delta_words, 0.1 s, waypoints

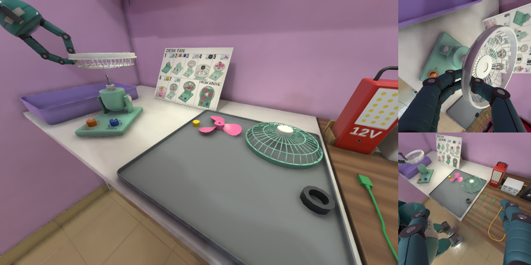R 275 -169 -85, -16 67 73, 99 11 12, 126, tips 0 -75 146, 12 74 147, -12 74 147. L -412 24 489, 50 81 32, 69 -59 42, 0, tips 0 8 144, 12 -6 145, -12 -6 145. Base. Head 46 32. Camera 257, 0 53 85, 100 0 0

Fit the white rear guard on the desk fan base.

R right 0 tipaway 0 L left 22 down 44 away 1 ccw 2t500484492i500513494m500515493 B500500500 E499499
